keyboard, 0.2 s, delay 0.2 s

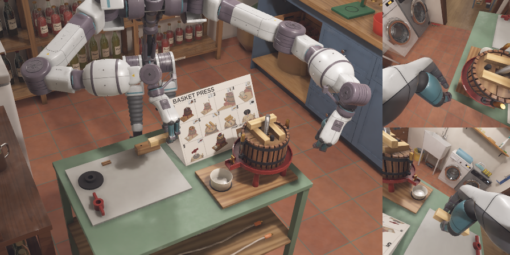R -52 1227 1499, 0 100 1, 47 1 -88, 23, tips 22 36 153, 30 79 154, 6 80 154. L 525 1204 1452, -15 85 51, 28 -45 85, 3, tips 21 -41 153, 24 -76 155, 9 -54 93. Base. Camera 1449, 2 62 78, 100 -3 0

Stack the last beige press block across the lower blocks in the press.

R> d53 r18 s10 x15
